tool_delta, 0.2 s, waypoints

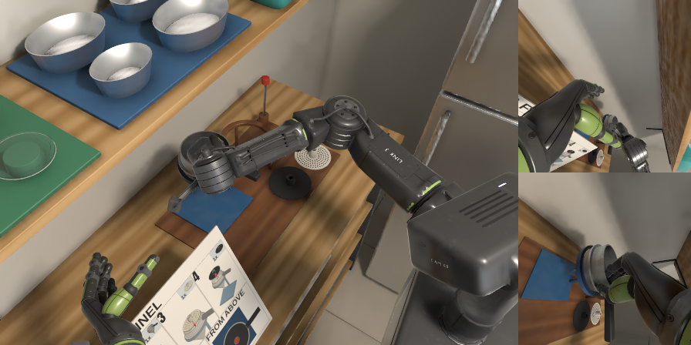R -78 820 721, 31 86 40, -61 -15 78, 0, tips 17 40 123, 21 52 125, 5 52 126, -12 56 121, -27 49 109. L -199 675 389, 22 -11 97, 87 -43 -25, 96, tips 15 12 123, 21 -106 124, 4 -106 125, -13 -107 122, -28 -104 102. Base. Camera 1060, 2 76 66, 100 -3 0

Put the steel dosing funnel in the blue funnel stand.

R506498510500500500500t499527487i498482491m500491495r500496498l500500500 L500500500500500500500 B500500500
